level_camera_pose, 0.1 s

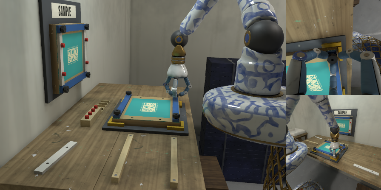R 156 333 1194, 0 100 0, 71 0 -70, 29, tips 0 -23 133, 20 11 132, -20 11 132. Base. Camera 384, 1 27 96, 100 -3 0
R539583548500600500571500430029t500500500i500500500m500500500 B500500500

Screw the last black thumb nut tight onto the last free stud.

R539583548500600499572499430029
